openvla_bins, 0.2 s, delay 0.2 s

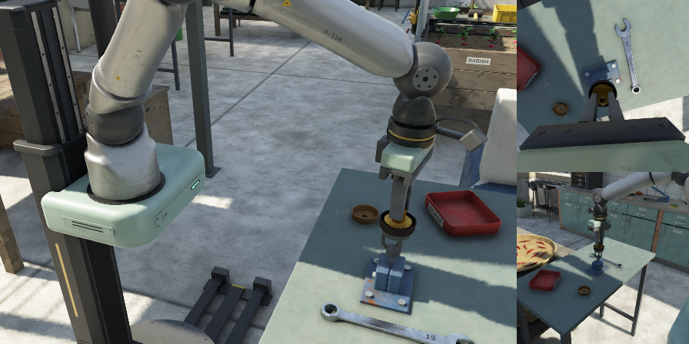R 226 58 744, 1 88 48, -55 41 -73, 19. Camera 576, -2 -88 -48

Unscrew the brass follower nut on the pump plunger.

128 128 128 126 56 89 0
